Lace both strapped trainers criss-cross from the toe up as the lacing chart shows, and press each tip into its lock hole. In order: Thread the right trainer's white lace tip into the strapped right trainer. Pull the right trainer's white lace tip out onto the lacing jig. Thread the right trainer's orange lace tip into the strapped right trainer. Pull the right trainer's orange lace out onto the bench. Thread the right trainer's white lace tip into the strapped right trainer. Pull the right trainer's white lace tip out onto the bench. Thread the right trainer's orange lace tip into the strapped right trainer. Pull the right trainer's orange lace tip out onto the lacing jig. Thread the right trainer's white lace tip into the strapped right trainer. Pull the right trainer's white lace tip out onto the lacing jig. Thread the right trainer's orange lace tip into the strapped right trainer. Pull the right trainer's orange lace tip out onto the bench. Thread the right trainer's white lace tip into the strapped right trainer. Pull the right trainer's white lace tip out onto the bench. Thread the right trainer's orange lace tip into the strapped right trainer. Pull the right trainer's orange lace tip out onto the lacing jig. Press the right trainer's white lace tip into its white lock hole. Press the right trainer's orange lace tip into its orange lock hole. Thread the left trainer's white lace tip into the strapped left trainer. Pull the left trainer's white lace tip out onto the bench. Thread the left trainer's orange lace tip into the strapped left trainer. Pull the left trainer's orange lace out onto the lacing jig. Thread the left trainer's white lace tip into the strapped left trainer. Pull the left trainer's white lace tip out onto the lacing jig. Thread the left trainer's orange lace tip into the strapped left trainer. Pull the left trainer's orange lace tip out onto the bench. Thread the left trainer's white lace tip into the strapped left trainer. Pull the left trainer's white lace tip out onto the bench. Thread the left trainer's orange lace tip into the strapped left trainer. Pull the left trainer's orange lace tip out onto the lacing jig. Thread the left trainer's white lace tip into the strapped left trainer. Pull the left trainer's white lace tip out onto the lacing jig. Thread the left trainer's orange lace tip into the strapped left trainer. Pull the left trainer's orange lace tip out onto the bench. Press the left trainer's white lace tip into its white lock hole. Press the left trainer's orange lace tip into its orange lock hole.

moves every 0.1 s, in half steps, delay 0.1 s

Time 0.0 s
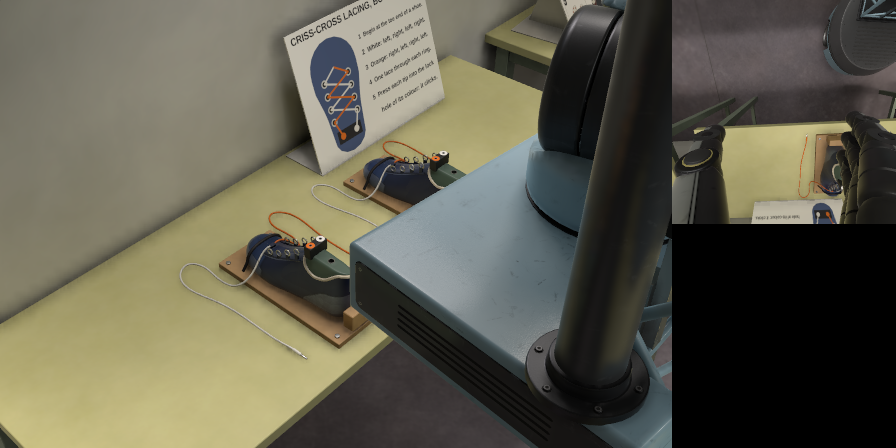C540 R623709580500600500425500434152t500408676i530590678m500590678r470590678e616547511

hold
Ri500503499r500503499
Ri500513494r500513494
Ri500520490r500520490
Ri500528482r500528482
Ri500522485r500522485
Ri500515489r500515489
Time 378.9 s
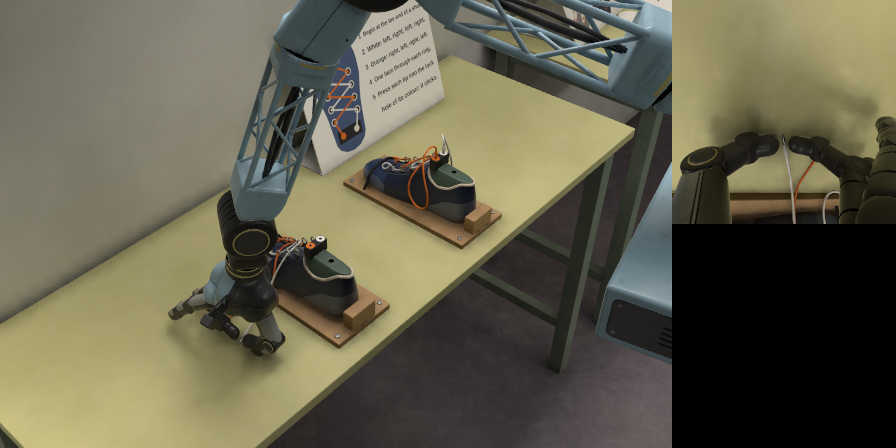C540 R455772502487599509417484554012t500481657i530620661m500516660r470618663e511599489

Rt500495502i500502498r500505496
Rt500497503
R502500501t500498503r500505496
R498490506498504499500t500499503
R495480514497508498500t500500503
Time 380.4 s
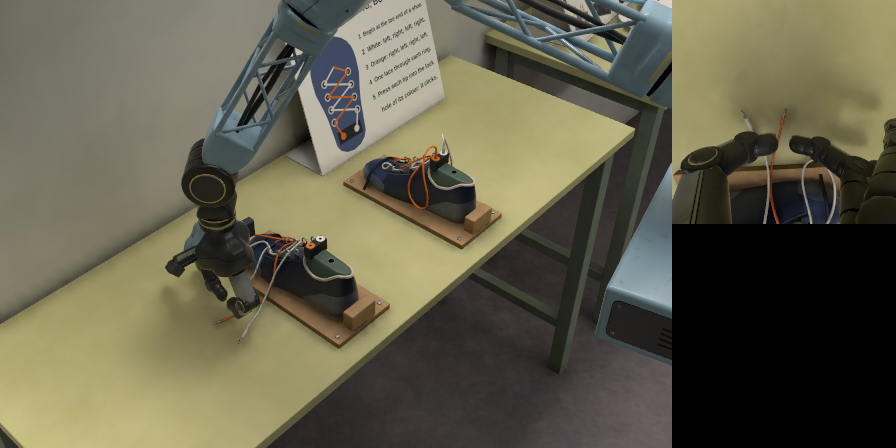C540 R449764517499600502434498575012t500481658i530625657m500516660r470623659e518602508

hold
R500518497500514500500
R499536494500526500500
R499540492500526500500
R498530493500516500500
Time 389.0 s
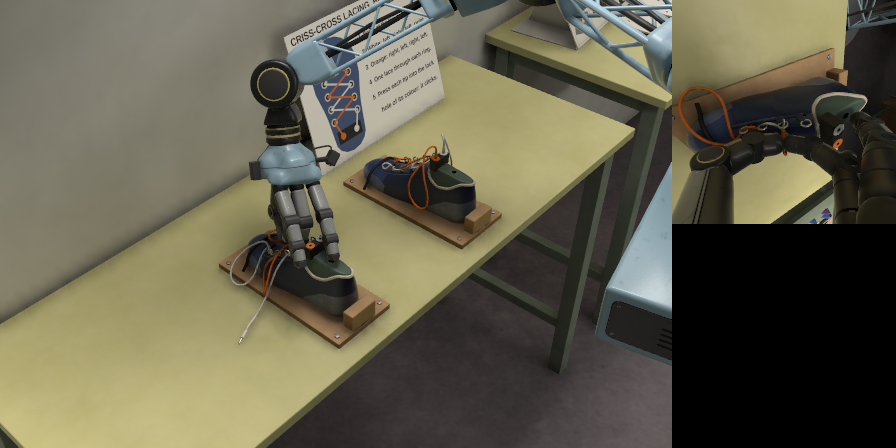C540 R478749539507590456544458421000t500488658i530595676m500508661r470595676e576636571

R509502504510496490500
R504500501507498490500
R500500500504500495500
hold
hold
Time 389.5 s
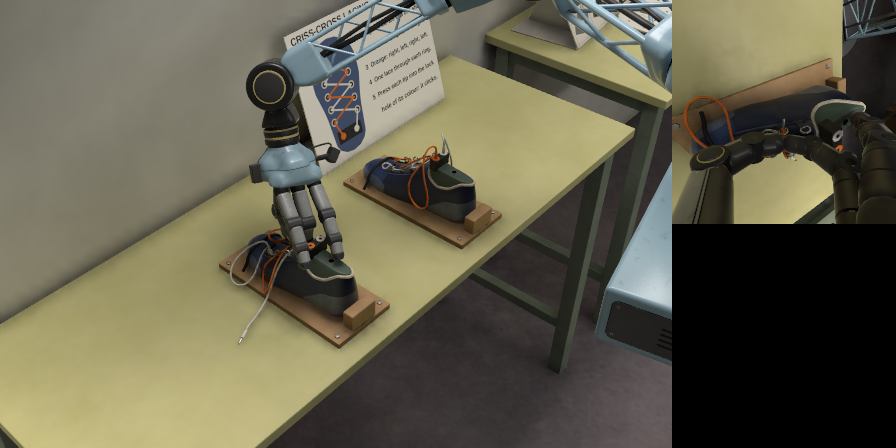C540 R479750540512591461543460419000t500488658i530595676m500508661r470595676e573633569

hold
Rt500516489i500503499m500475481r500502498
Rt500507494i500514493m500487490r500514492
Rt500497499i500517491m500503497r500517491
Rt500493500i500520487m500508499r500523486
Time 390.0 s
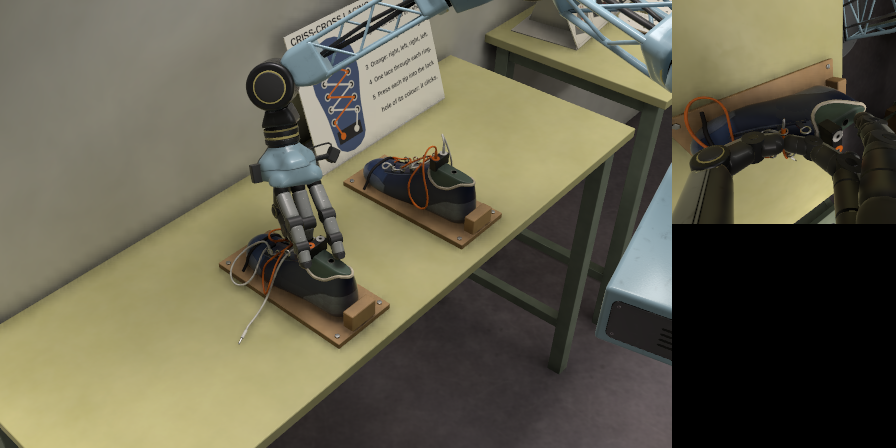C540 R479750540512591461543460419000t500488658i530602673m500508661r470602673e573633569

Rt500492500i500516489m500510500r500518487
Ri500514489m500508501
Rm500503500r500506495
Rr500505496
Rm500499500
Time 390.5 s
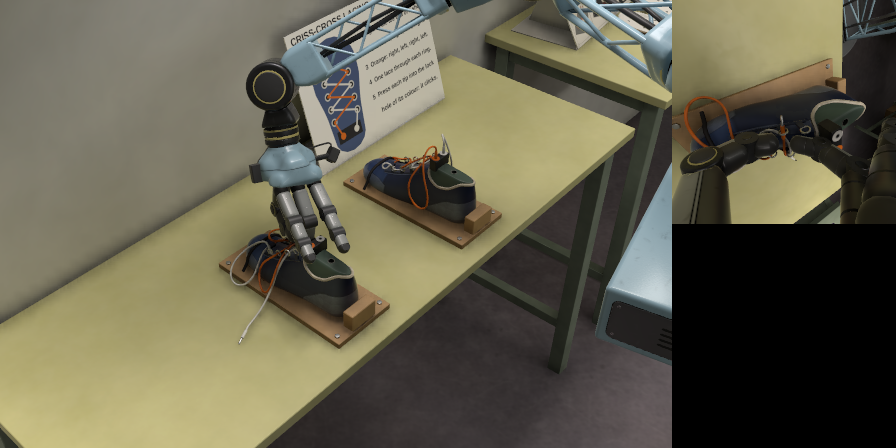C540 R479750540512591461543460419013t500481657i530624658m500517660r470622660e573632569

Rr500502498
R500498500
R500492503t500499501r500502498
R498482506503504500500
R498474509506514499500t500501500
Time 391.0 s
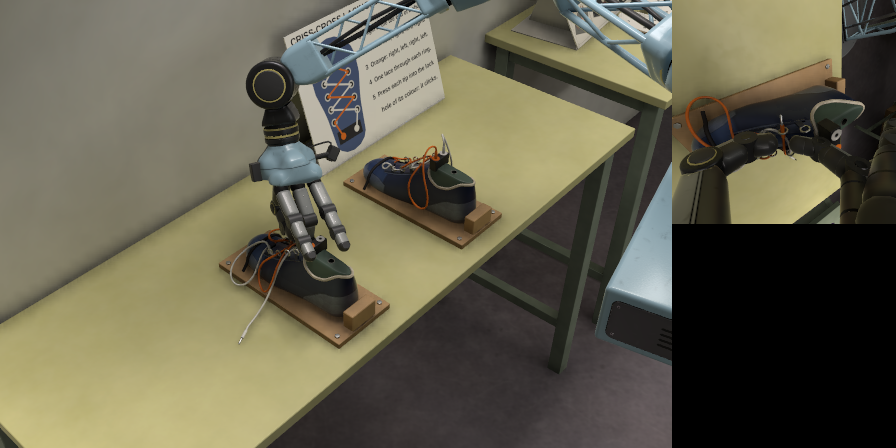C540 R479749540512591461543460419013t500480658i530625657m500516660r470623659e573632569

R500472507511530498500e519458504
R505476504516552495500e523440502
R506480502519566494500e516422495
R506488502518572493500e507420488
R508494503514574491500e499424482
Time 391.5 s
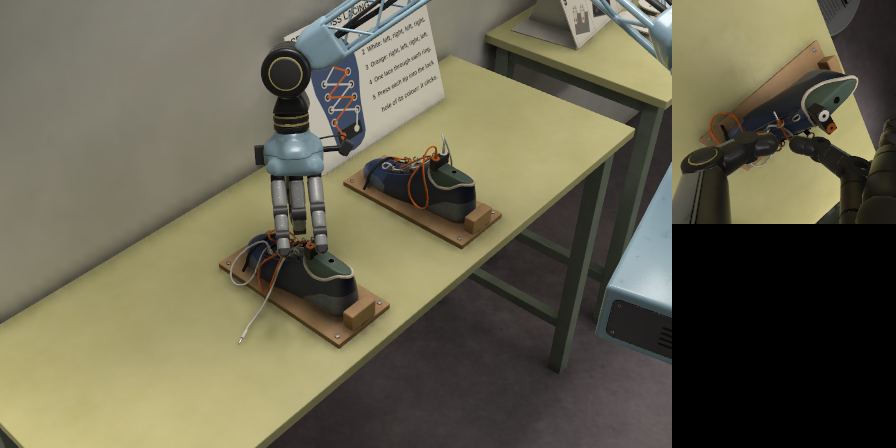C540 R480743542501596471505471404012t500481658i530625657m500516660r470623659e577619569

R508496503513576490500e490430477
R508496503512578487500e480432470
R508496503511580486500
R509498504508584483500
R507496508504586481500
